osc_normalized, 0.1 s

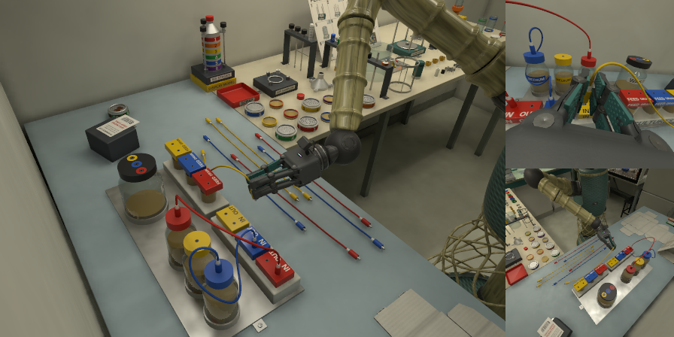R 837 -21 168, 94 30 -18, 27 -95 -15, 11. Camera 929 621 737, -10 -77 -63, -99 12 1

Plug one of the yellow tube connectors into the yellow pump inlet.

[0.060, 0.021, -0.032, -0.034, -0.086, 0.066, 1.00]
